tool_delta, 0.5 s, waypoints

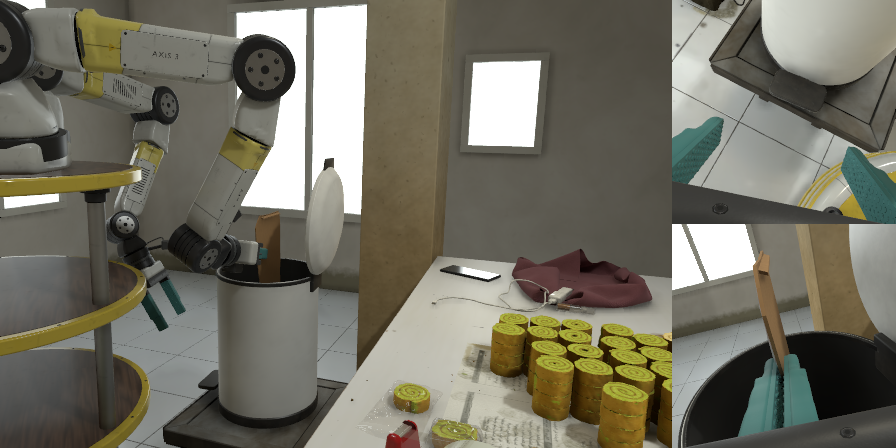R -171 274 1181, 33 24 91, 94 0 -35, 4. L -416 471 1281, 47 88 -3, -7 0 -100, 110. Camera 965, 0 17 99, 100 -2 0

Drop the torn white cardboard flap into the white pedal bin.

R500500500499501501526 L500499500499500500500
